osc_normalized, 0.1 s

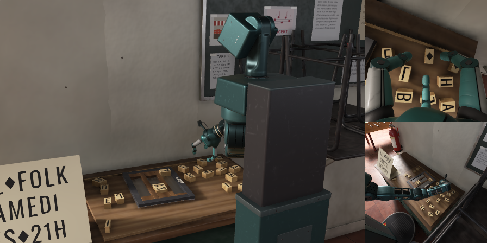R 705 -229 91, 57 3 -82, -18 -97 -16, 69, tips 0 -43 152, 37 21 152, -37 21 153. Base. Camera -847 669 765, 86 -43 -28, -45 -89 1

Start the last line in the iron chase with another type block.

[-0.016, -0.082, -0.004, 0.185, 0.032, -0.210, 0.06, 0.000, 0.000, 0.000, 0.000, 0.000, 0.000, 0.000, 0.000, 0.000, 0.000, 0.000, 0.000]
